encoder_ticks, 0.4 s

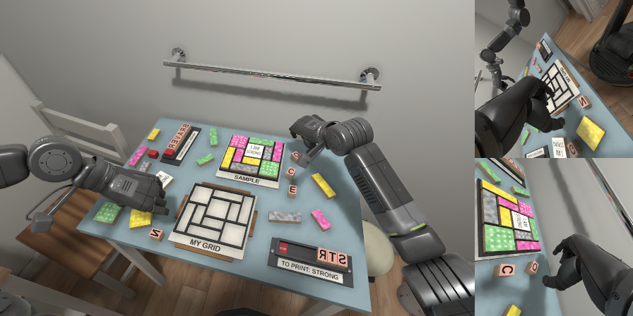R joints 49 12 -39 81 30 -59 -14, 632 -27 90, 37 -5 -93, 64 74 22, 34, tips 15 13 125, 15 80 125, 6 43 74, -10 40 66, -22 39 60. L joints 31 98 -47 132 107 -41 -70, 302 298 111, 27 7 -96, -2 100 7, 34, tips 14 -13 124, 15 -80 125, 6 -43 74, -10 -40 66, -21 -39 60. Torso joints 261. Base. Camera 103 24 588, 63 19 -75, 27 -96 -2
2607,2181,1599,2975,2384,1381,1890,34,15,13,125,15,80,125,6,43,74,-10,40,66,-22,39,60,2403,3162,1512,3555,3263,1580,1250,34,14,-13,124,15,-80,125,6,-43,74,-10,-40,66,-21,-39,60,261,0,0,2048

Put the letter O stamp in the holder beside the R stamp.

2578,2186,1616,2955,2446,1455,1853,34,15,13,125,15,80,125,6,44,75,-10,40,66,-21,39,60,2403,3162,1511,3554,3264,1580,1249,34,14,-13,124,15,-80,125,6,-43,74,-10,-40,66,-21,-39,59,261,0,0,2048
